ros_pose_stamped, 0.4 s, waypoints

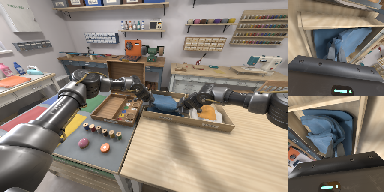R 709 -96 942, 48 31 -82, -87 0 -50, 8. L 727 90 943, 48 -31 -82, 87 -1 50, 7. Base. Camera 136 20 1435, 80 19 -57, 23 -97 0
right_pose: {position: {x: 0.7087, y: -0.0962, z: 0.9421}, orientation: {x: -0.703, y: 0.646, z: -0.075, w: 0.287}}
right_gripper: {position: 0.0080}
left_pose: {position: {x: 0.7268, y: 0.0898, z: 0.9426}, orientation: {x: 0.705, y: 0.644, z: 0.074, w: 0.288}}
left_gripper: {position: 0.0074}
base: {forward: 0.0000, left: 0.0000, turn_left: 0.000}

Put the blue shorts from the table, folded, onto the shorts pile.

right_pose: {position: {x: 0.7100, y: -0.0958, z: 0.9343}, orientation: {x: -0.703, y: 0.647, z: -0.075, w: 0.286}}
right_gripper: {position: 0.0057}
left_pose: {position: {x: 0.7269, y: 0.0897, z: 0.9346}, orientation: {x: 0.705, y: 0.644, z: 0.074, w: 0.286}}
left_gripper: {position: 0.0041}
base: {forward: -0.0002, left: 0.0000, turn_left: 0.000}
